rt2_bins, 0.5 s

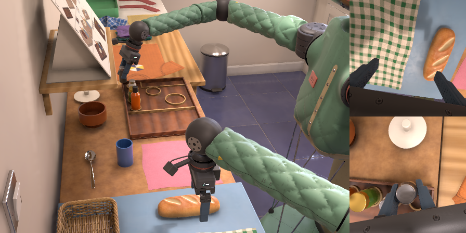R 848 -447 92, 40 15 -91, 34 -94 0, 33. L 667 428 163, 0 0 -100, 0 -100 0, 110. Base. Camera 850 1158 915, -13 -83 -55, -99 14 2

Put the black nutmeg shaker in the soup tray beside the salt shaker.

0 103 111 103 128 128 121 192 128 128 128 128 128 128 0 128 128 128
